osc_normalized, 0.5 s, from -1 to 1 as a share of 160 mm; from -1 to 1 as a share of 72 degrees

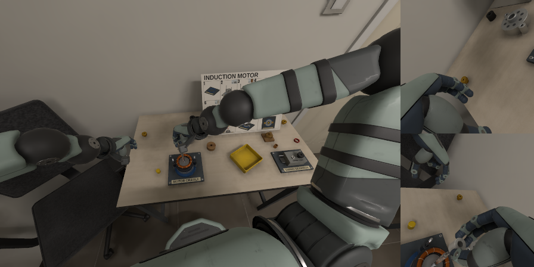R 399 -28 168, -9 21 -97, 92 39 0, 11, tips 12 25 105, 21 49 105, 5 49 104, -8 36 49. L 458 164 110, -1 1 -100, -95 31 1, 48, tips 12 -9 104, 20 -69 105, 5 -70 105, -8 -34 56. Base. Head -16 51. Camera 126 -21 561, 61 -18 -77, -28 -96 0

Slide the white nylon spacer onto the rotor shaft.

[-0.022, 0.004, -0.013, -0.016, -0.006, 0.005, 1.00, 0.000, -0.008, 0.005, 0.000, 0.009, 0.003, 0.000, 0.000, 0.000, 0.000, 0.000, 0.000, 0.000, 0.000, 0.000, 0.000, 0.000, 0.000, -0.19, 0.000, 0.000, 0.000, 0.000, 0.000, 0.000, 0.000, 0.000, 0.000, 0.000, 0.000, 0.000, 0.000, 0.000, 0.000, 0.000, 0.000]
